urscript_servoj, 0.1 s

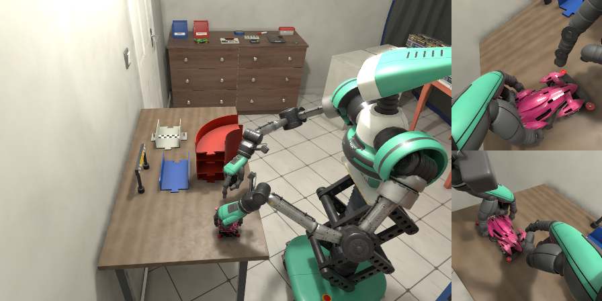R joints 57 29 -55 95 53 -59 33, 548 21 916, -9 34 -94, 90 43 7, 0, tips 33 78 95, 29 109 121, 5 41 64, -10 37 59, -22 37 55. L joints 37 22 -27 95 23 -76 29, 591 143 865, -1 -13 -99, -100 2 0, 46, tips 15 -5 124, 15 -86 125, 6 -45 63, -10 -42 56, -22 -42 51. Torso joints 261. Base. Camera 669 899 1763, -7 -80 -59, -100 7 2
servoj([0.9869, 0.5003, -0.9593, 1.6665, 0.9318, -1.0326, 0.5690]) # right
rq_move(255) # right
set_thumb([0.033, 0.078, 0.095]) # right
set_index([0.029, 0.109, 0.121]) # right
set_middle([0.005, 0.041, 0.064]) # right
set_ring([-0.010, 0.037, 0.059]) # right
set_little([-0.022, 0.037, 0.055]) # right
servoj([0.6440, 0.3912, -0.4640, 1.6506, 0.4094, -1.3265, 0.5098]) # left
rq_move(134) # left
set_thumb([0.015, -0.005, 0.124]) # left
set_index([0.015, -0.086, 0.125]) # left
set_middle([0.006, -0.045, 0.063]) # left
set_ring([-0.010, -0.042, 0.056]) # left
set_little([-0.022, -0.042, 0.051]) # left
set_torso([0.261])
set_base([0.000, 0.000, 0.0000])

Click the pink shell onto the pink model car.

set_thumb([0.032, 0.078, 0.095]) # right
servoj([0.6410, 0.3906, -0.4650, 1.6468, 0.4074, -1.3196, 0.5092]) # left
rq_move(174) # left
set_thumb([0.015, -0.015, 0.124]) # left
set_index([0.015, -0.077, 0.125]) # left
set_ring([-0.010, -0.042, 0.057]) # left
set_little([-0.021, -0.041, 0.051]) # left
set_base([0.000, 0.000, -0.0001])
